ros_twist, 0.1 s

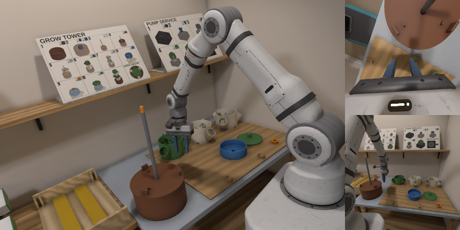R 575 1 177, -4 11 -99, 91 42 1, 36. Camera -108 612 698, 71 -61 -36, -69 -71 -16

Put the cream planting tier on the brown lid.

twist: {linear: {x: 0.151, y: -0.218, z: -0.018}, angular: {x: 0.34, y: 0.13, z: -1.30}}
gripper: {position: 0.036}
